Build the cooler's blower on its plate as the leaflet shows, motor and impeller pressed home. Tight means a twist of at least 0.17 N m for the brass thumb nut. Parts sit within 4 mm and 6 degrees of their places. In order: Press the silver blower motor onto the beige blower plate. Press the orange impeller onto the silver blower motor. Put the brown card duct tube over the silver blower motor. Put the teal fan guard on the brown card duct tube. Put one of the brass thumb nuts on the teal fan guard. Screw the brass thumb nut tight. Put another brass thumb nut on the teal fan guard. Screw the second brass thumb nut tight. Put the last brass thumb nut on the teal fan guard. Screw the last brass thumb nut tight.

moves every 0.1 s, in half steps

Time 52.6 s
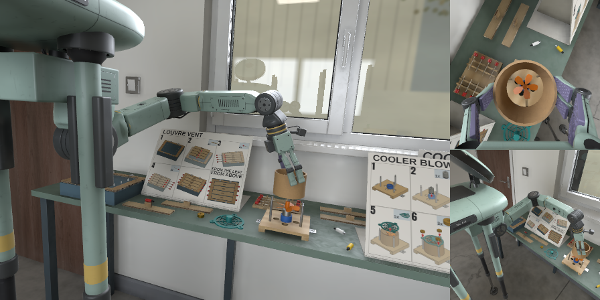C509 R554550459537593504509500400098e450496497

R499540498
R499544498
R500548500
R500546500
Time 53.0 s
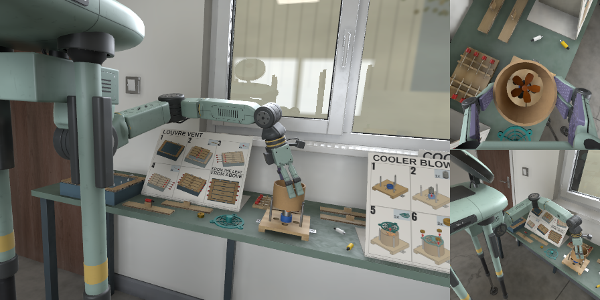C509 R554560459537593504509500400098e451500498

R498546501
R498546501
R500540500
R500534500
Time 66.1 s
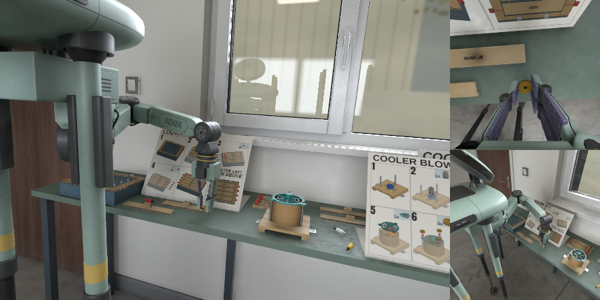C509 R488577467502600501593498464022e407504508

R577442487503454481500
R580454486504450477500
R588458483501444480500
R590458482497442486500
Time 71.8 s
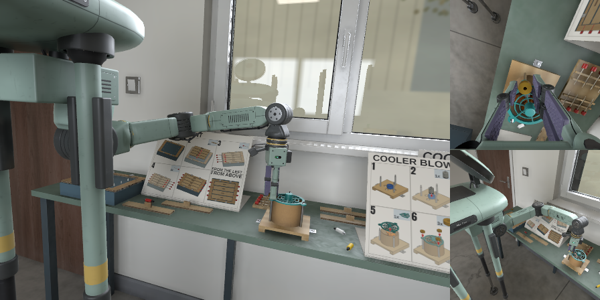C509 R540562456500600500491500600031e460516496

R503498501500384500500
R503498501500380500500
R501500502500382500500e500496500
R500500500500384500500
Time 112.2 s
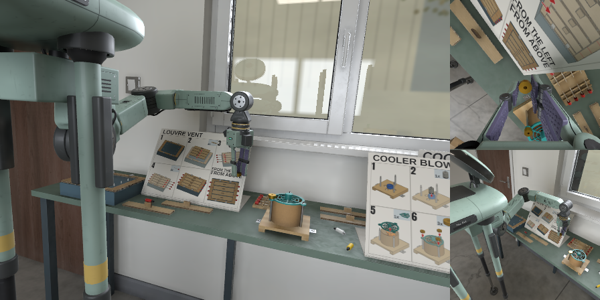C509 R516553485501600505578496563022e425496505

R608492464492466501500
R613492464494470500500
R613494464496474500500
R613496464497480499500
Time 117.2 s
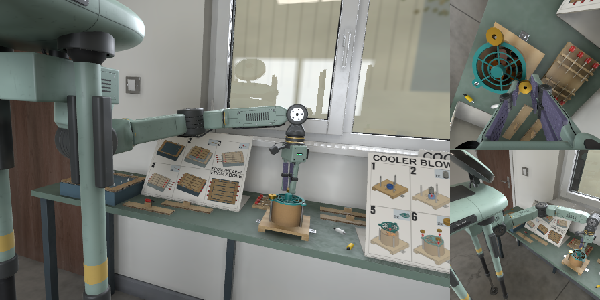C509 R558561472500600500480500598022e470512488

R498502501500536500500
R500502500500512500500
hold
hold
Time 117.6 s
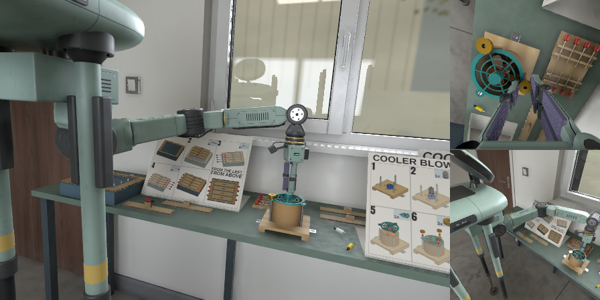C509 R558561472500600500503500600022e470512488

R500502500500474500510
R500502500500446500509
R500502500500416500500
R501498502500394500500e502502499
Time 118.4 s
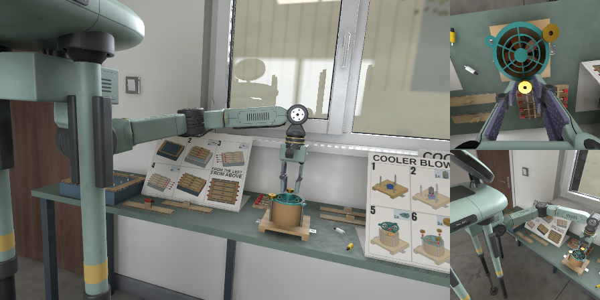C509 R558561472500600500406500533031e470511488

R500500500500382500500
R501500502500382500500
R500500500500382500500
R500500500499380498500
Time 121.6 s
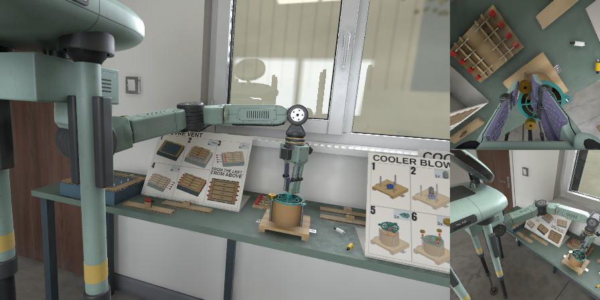C509 R558562472500600500546500411022e469507488

R500500500500618500500
R500500500500618500500
R500500500500618500500
R500500500500620500500
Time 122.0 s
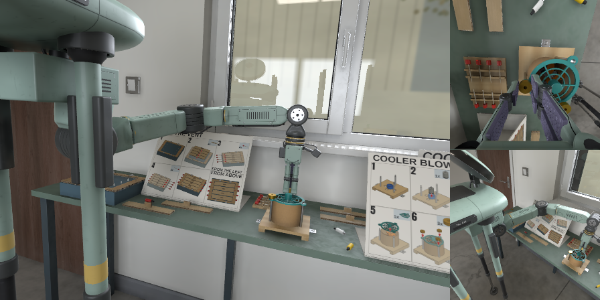C509 R558562472500600500460500408022e469509488

R500500500500620500500
R498500501500618500500
R498500501500616500500
R498500501500618500500
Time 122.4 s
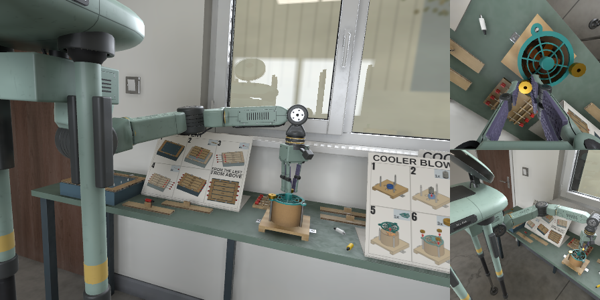C509 R558562472500600500404500474022e470510488

R498500501500620500500
R498500501500618500500
R498500501500618500500
R498500501502618499500
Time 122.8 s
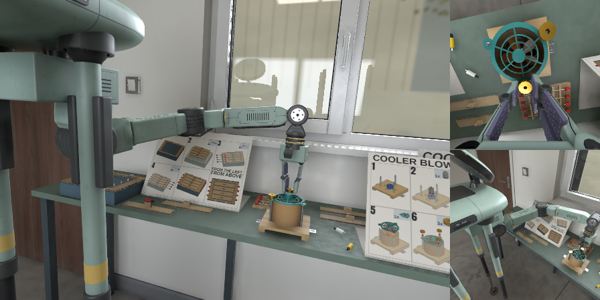C509 R558562472500600500419500559022e470511488

R498500501502620499500
R498500501500612500500
R499500503500596500500
R499500503500572500500
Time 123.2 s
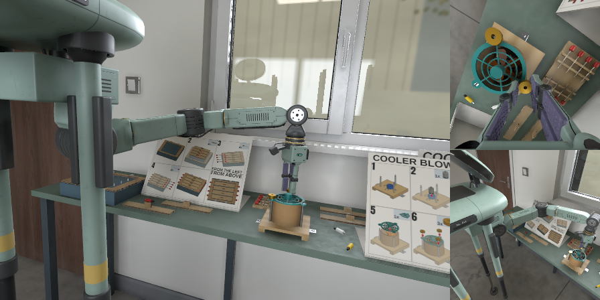C509 R558562472500600500489500599022e470512488

R499500503500538500500
hold
hold
R501500502500474500510e502506499
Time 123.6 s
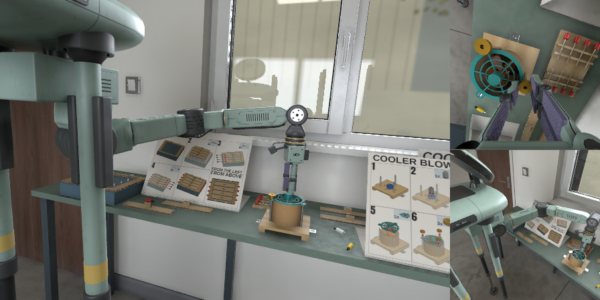C509 R558562472500600500506500600022e470512488

R501500502500444500509
R500500500500414500500
R500500500500392500500
R500500500500384500500
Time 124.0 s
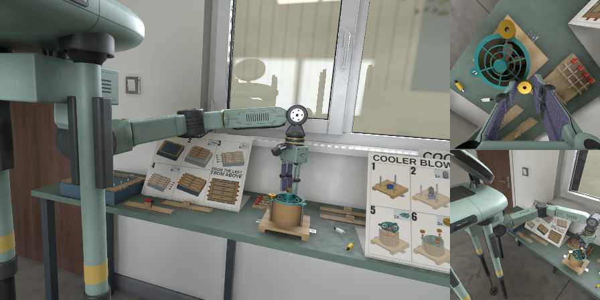C509 R558562472500600500448500585031e470512488

R500500500500384500500
R500500500500380500500
R502500499500382500500
R502500499500382500500
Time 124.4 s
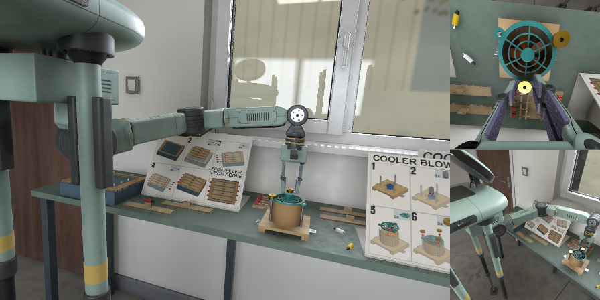C509 R558562472500600500401500514031e470511488

R500500500499380498500
R500500500499382498500e497502503
R499500503498382501500
R500500500498382501500
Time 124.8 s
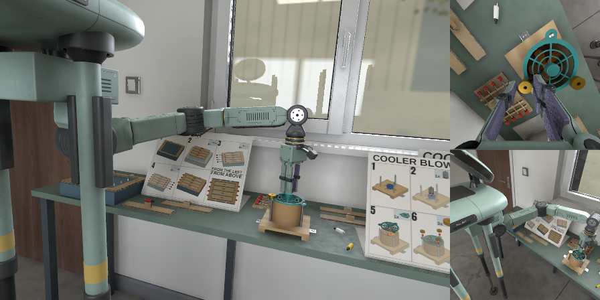C509 R558562472500600500427500431031e470510488

R500500500500380500500
R498500501500380500500
R498500501500384500500
R500500500500380500500
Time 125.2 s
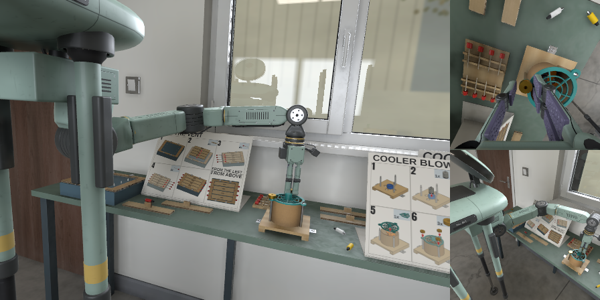C509 R558562472500600500508500400031e469508488

R500500500500382500500
R500500500500380500500
R500498500500384500500
R500498500500382500500
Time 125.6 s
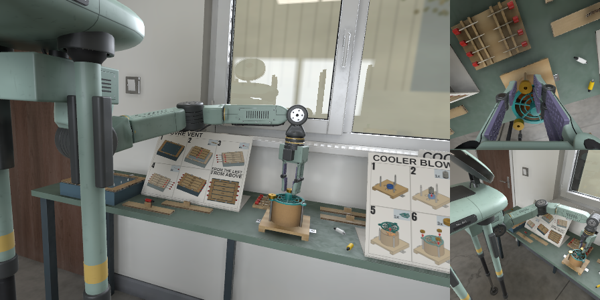C509 R558562472500600500576500436031e469506488

R500500500500382500500
R500500500500382500500
R499500498498384501500
R499500498500384500500e497494499
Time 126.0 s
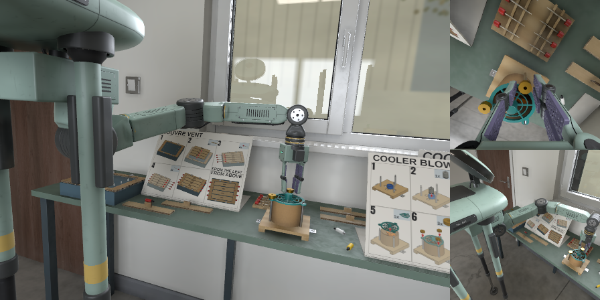C509 R558562472500600500596500529031e469504487

R500500500500384500500
R500500500500406500500
R500500500500434500484
R500500500500488500500
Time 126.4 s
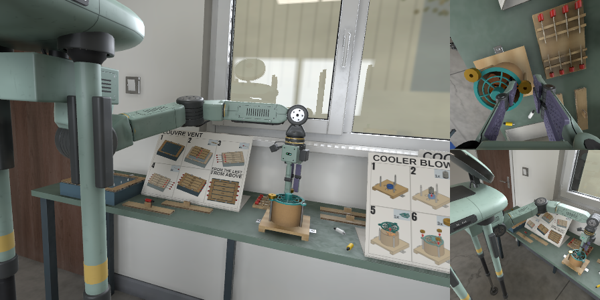C509 R558562472500600500554500584031e469502487

R500500500500540500500
R500500500500580500500
R501500502500608500500
R501500502500618500500
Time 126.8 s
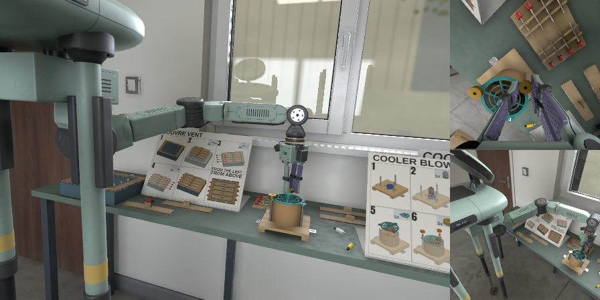C509 R558562472500600500590500545023e469504487

R500500500500616500500
R500500500500616500490
R500500500500620500500
R500500500500618500500
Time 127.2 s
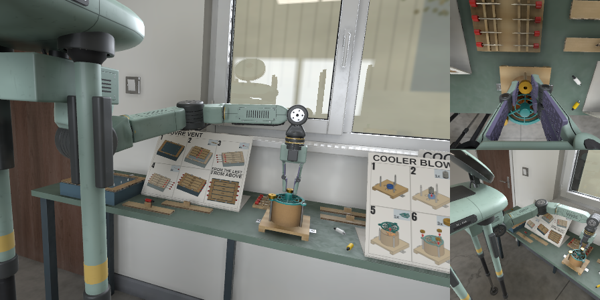C509 R558562472500600500591500459022e469506488

R500500500500618500500
R500500500500620500500
R500500500500620500500
R500500500500620500500
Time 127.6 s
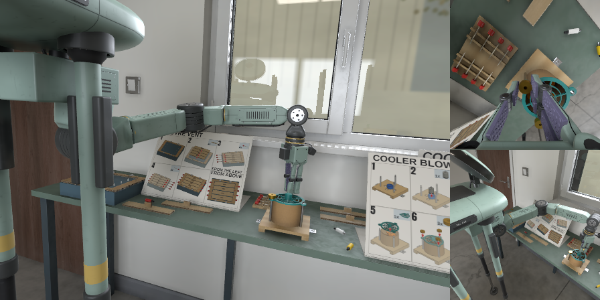C509 R558562472500600500525500403022e469508488

R500500500500618500500
R498500501500620500500
R498500501500616500500
R498500501500618500500
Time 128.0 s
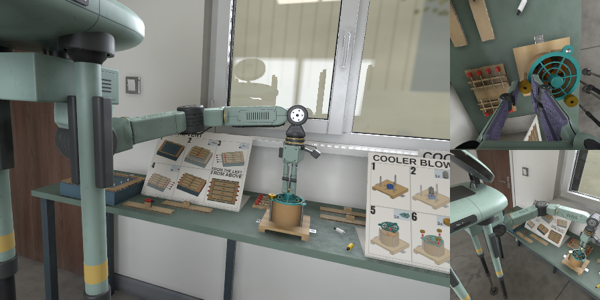C509 R558562472500600500441500420022e469509488

R498500501500620500500
R498500501500620500500
R498500501502618499500
R498500501502620499500
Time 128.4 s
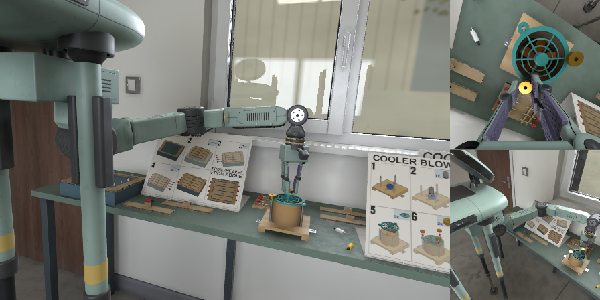C509 R558562472500600500400500496022e470510488

R498500501502620499500
R498500501500618500500
R499500503500618500500
R499500503500618500500
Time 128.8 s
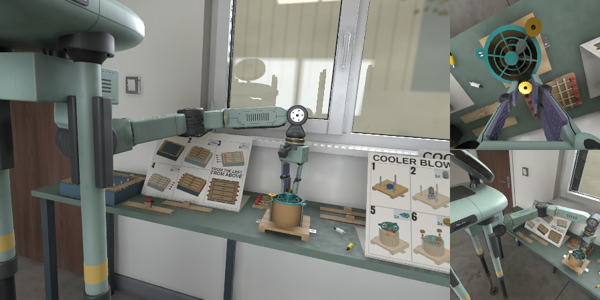C509 R558562472500600499434501575022e470511488

R499500503502616499500
R499500503502594499500
R499500503500568500500
R501500502500538500500
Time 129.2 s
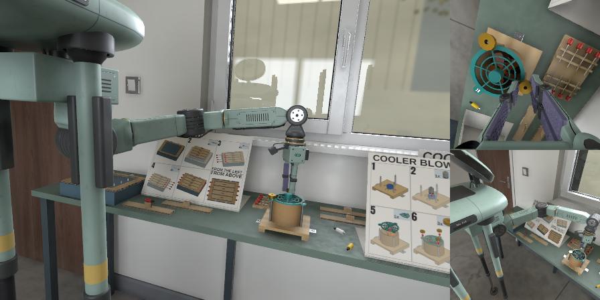C509 R558562472500600499500501600022e470512488

hold
hold
hold
R501500502500474500510e498504501
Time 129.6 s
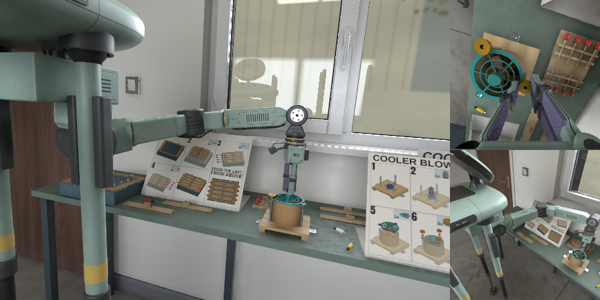C509 R558562472500600499506501600022e470512488

R501500502500444500508
R501500502500412500500
R500500500500390500500
R500500500500382500500
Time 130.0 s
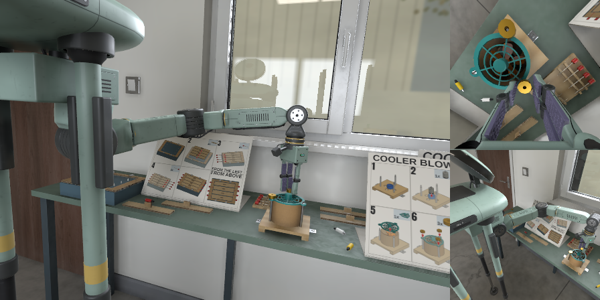C509 R558562472500600500447500585030e470512488

R500500500500384500500
R500500500500382500500
R500500500500382500500e502502499
R502500499498382501500
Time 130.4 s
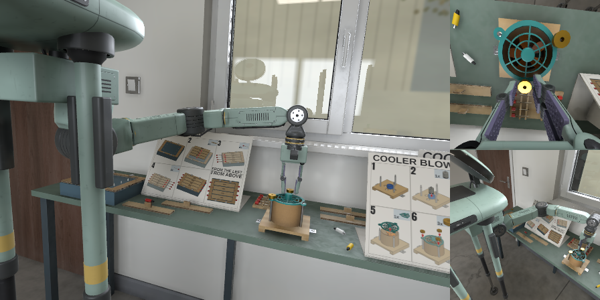C509 R558562472500600500401500513030e470511488

R502500499498382501500
R500500500500380500500
R500500500500380500500
R498500501500382500500
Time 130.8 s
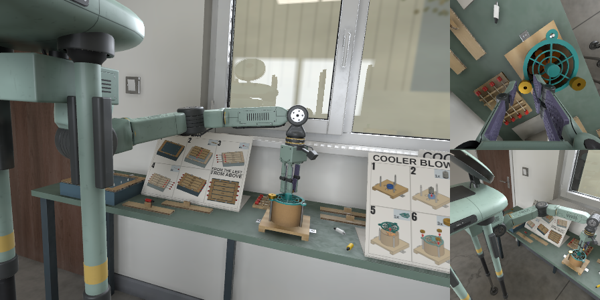C509 R558562472500600500428500431030e470510488

R498500501500382500500
R500500500500380500500
R500500500500382500500
R500500500500382500500
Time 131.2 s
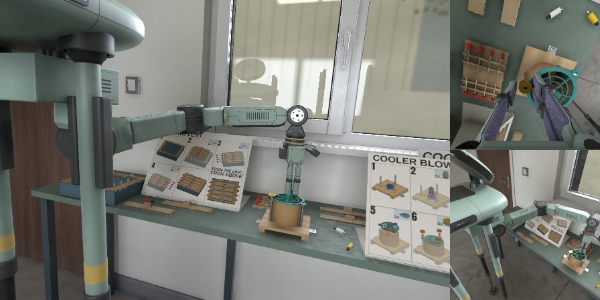C509 R558562472500600500497500400030e469508488

R498500501500380500500
R498500501500382500500
R500500500500380500500e500498500
R500500500500382500500
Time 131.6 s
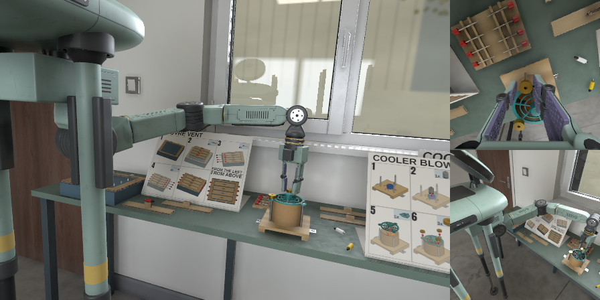C509 R558562472500600500583500444030e469507488

R500500500498382501500
R500500500500382500500
R500500500500382500500
R499498498500384500500
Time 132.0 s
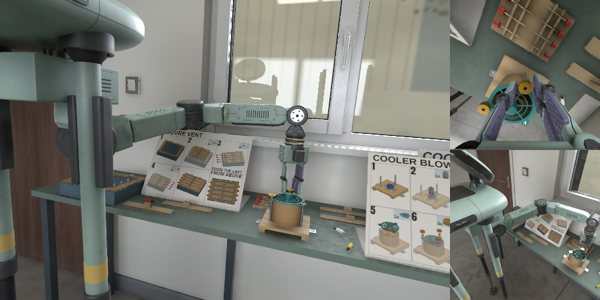C509 R558562472500600500596500529030e469505488

R500500500500384500500
R502500499500406500500
R500500500500434500485
R500500500500488500500
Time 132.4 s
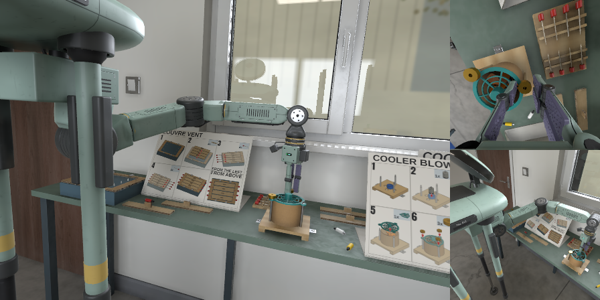C509 R558562472500600500558500582030e469502487

R500500500500540500500
R500500500500582500500
R499500503500608500500
R499500503500620500500
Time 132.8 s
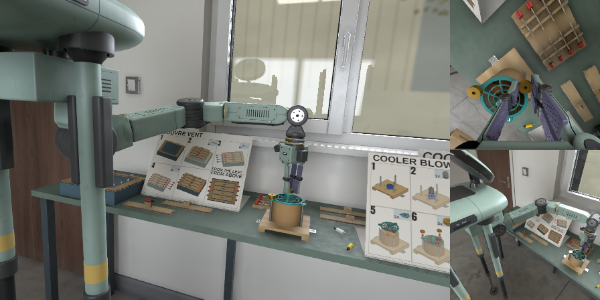C509 R558562472500600500589500546022e469504487

R501500502500620500490
R501500502500618500500
R501500502500620500500
R501500502500618500500
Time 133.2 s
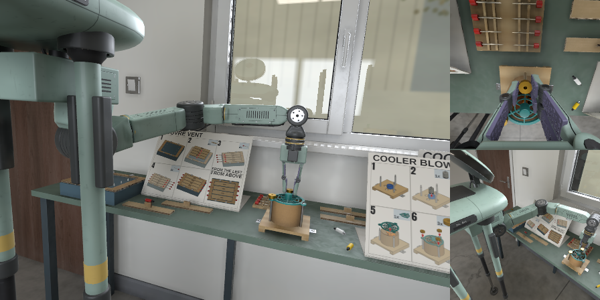C509 R558562472500600500591500459022e469506488

R501500502500620500500
R501500502500618500500
R501500502500620500500
R500500500500620500500
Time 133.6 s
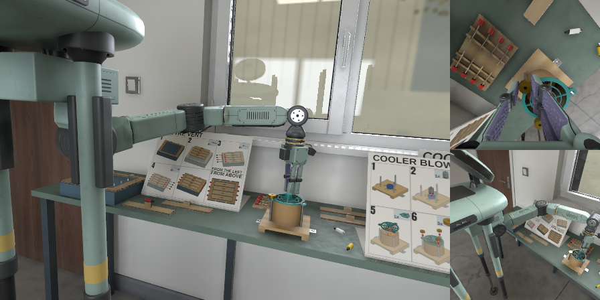C509 R558562472500600500536500407022e469508488

R500500500500620500500
R500500500500620500500
R500500500500620500500
R500500500500620500500
